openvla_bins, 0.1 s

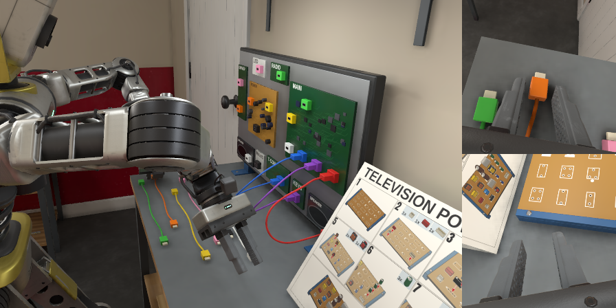R 32 201 698, 46 85 -24, -74 22 -63, 30. L -256 70 1261, -24 43 87, 95 -9 30, 30. Base. Camera 524, 1 -94 -35

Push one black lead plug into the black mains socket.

123 125 139 128 137 131 69 130 124 123 128 130 129 69 128 128 128
